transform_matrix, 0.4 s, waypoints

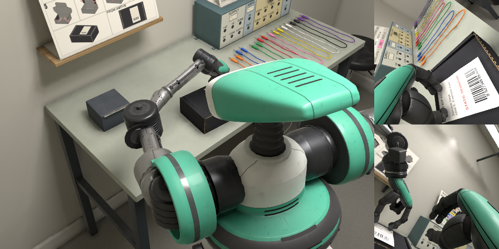R 477 -264 1001, 91 14 -40, 40 5 92, 15, tips 15 32 124, 24 62 125, 6 62 126, -10 40 66, -22 39 59. L 615 -164 940, 30 8 -95, -41 91 -5, 32, tips 15 -24 124, 23 -70 125, 6 -72 125, -10 -40 65, -22 -40 59. Base. Camera -447 402 1862, 67 -29 -68, -40 -92 0
right matrix: -0.153 0.395 0.906 0.477 0.988 0.053 0.144 -0.264 0.009 0.917 -0.399 1.001; gripper: 0.015; thumb: 0.015 0.032 0.124; index: 0.024 0.062 0.125; middle: 0.006 0.062 0.126; ring: -0.010 0.040 0.066; little: -0.022 0.039 0.059
left matrix: -0.862 -0.406 0.302 0.615 -0.400 0.913 0.084 -0.164 -0.310 -0.049 -0.949 0.940; gripper: 0.032; thumb: 0.015 -0.024 0.124; index: 0.023 -0.070 0.125; middle: 0.006 -0.072 0.125; ring: -0.010 -0.040 0.065; little: -0.022 -0.040 0.059
base: 0.000 0.000 0.000

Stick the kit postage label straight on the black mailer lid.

right matrix: -0.154 0.394 0.906 0.478 0.988 0.053 0.145 -0.264 0.010 0.917 -0.398 1.001; thumb: 0.015 0.031 0.125; ring: -0.010 0.040 0.065; little: -0.021 0.039 0.059
left matrix: -0.864 -0.406 0.299 0.587 -0.398 0.913 0.091 -0.169 -0.309 -0.040 -0.950 0.951; gripper: 0.036; thumb: 0.015 -0.022 0.125; index: 0.024 -0.071 0.126; middle: 0.006 -0.073 0.125; little: -0.021 -0.040 0.060
